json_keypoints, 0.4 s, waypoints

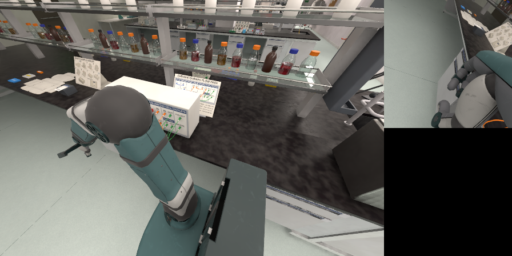R 590 -11 1030, 16 17 -97, 95 -30 10, 11, tips 17 28 106, 17 66 107, 6 43 74. Base. Head -66 46. Camera -27 99 1559, 29 -64 -72, -91 -41 0
{"arm": {"points": [571.1, -31.7, 1146.3, 575.0, -6.5, 1028.0, 604.6, -16.0, 1031.1], "thumb": [17.4, 28.4, 106.2], "index": [17.4, 66.0, 107.4], "middle": [5.8, 43.2, 73.7]}, "base": [0.0, 0.0, 0.000], "head": [-1.149, 0.798]}

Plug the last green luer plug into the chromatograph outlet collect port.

{"done": true}
